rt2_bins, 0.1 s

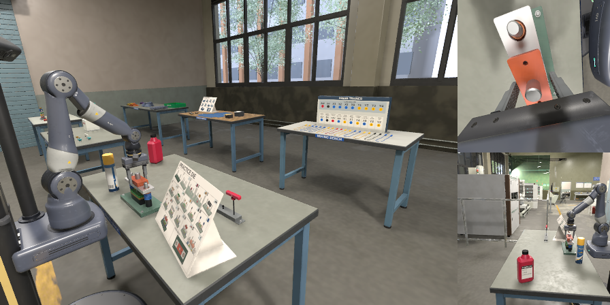R 363 43 129, -1 0 -100, -100 -1 1, 63. Base. Camera -31 -1090 580, 63 72 -29, 75 -67 -4

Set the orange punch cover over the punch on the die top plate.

0 128 128 128 128 128 128 105 128 128 128
